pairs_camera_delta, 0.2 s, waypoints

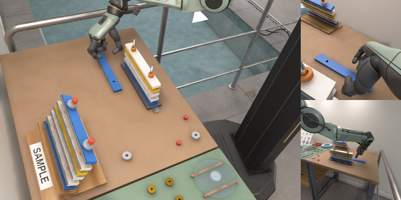R -171 -172 1137, 8 83 56, -85 35 -40, 28, tips 22 23 129, 22 89 130, 8 52 89, -14 49 79. Base. Camera 812, 9 -65 -75

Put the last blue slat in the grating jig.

position x=-6 y=+29 z=+11 rotation rx=+1.9 ry=-1.4 rz=+1.1 grip=-1 thumb thumb_x=+0 thumb_y=+0 thumb_z=+0 index index_x=+0 index_y=+0 index_z=+0 middle middle_x=+0 middle_y=+0 middle_z=+0 ring ring_x=+0 ring_y=+0 ring_z=+0 | base forward=+0 left=+0 turn_left=+0.0
